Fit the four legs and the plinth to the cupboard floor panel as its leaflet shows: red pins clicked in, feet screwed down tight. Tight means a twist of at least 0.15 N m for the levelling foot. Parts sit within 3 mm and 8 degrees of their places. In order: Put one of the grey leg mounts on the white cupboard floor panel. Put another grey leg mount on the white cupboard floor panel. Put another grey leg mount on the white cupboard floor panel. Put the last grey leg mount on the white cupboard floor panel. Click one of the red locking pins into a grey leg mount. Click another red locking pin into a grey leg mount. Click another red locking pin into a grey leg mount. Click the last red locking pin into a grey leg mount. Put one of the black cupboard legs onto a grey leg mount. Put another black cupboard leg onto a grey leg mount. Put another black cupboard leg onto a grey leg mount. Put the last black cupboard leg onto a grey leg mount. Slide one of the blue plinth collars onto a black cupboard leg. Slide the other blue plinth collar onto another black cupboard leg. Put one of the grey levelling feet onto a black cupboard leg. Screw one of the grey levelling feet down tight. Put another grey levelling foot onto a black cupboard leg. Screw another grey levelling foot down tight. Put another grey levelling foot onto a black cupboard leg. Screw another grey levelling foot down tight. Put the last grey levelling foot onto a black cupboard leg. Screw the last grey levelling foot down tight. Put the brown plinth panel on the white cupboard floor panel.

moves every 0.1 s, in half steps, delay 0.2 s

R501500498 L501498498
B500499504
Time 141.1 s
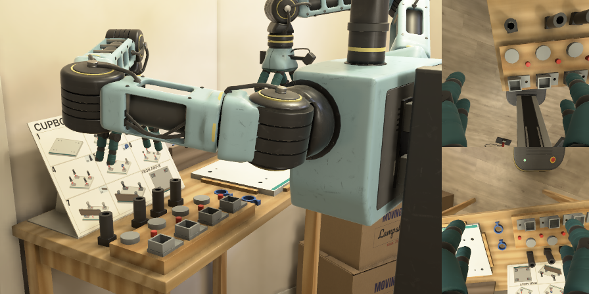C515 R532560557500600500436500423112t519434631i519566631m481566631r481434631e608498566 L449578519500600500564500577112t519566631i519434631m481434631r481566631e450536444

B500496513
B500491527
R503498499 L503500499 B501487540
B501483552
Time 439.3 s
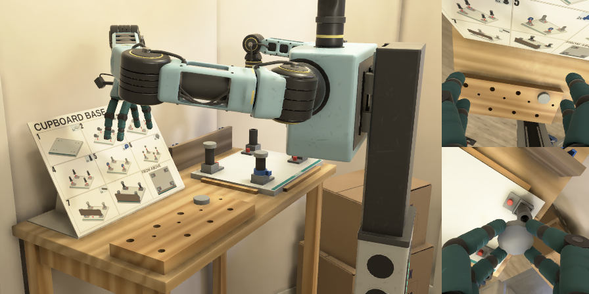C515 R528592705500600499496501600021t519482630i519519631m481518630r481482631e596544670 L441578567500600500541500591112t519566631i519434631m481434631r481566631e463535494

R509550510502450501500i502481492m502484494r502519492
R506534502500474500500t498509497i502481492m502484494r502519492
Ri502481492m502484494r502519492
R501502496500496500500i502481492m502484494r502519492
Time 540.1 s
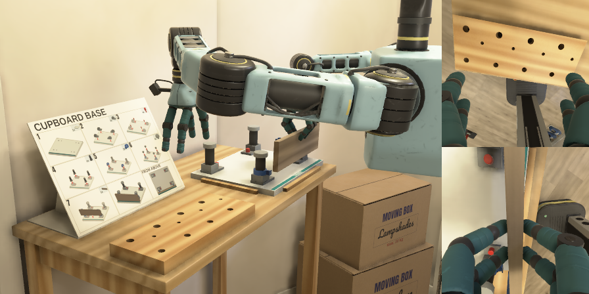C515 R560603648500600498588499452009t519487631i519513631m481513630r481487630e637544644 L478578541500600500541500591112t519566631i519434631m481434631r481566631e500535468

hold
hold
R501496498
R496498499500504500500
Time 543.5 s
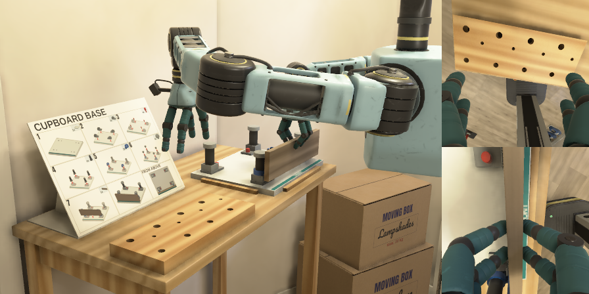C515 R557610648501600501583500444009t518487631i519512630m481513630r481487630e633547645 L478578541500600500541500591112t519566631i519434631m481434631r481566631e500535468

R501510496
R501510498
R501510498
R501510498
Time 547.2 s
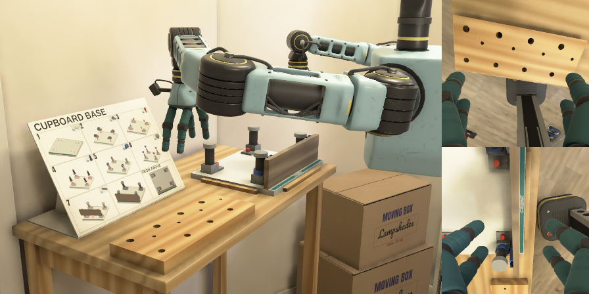C515 R557585647500600500583500444070t518457631i519543631m481543631r481457631e632544645 L478578541500600500541500591112t519566631i519434631m481434631r481566631e500535469

done
